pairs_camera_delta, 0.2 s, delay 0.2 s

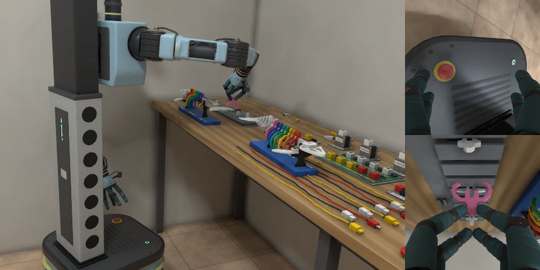R 134 -183 1816, -27 63 73, -91 7 -40, 9, tips 18 -13 131, 19 12 131, -19 8 129, -19 -8 129. L -397 316 1833, 43 90 2, 58 -26 -77, 112, tips 19 66 131, 19 -66 131, -19 -66 131, -19 66 131. Base. Camera 1173, 5 -96 -27

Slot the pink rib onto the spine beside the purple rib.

R: position x=-55 y=-52 z=-62 rotation rx=+0.0 ry=-0.1 rz=+0.0 grip=-9 thumb thumb_x=+0 thumb_y=+4 thumb_z=-1 index index_x=+0 index_y=-6 index_z=-2 middle middle_x=+0 middle_y=-1 middle_z=+0 ring ring_x=+0 ring_y=+1 ring_z=+0 | L: position x=+0 y=+0 z=+0 | base forward=+0 left=+0 turn_left=+0.0
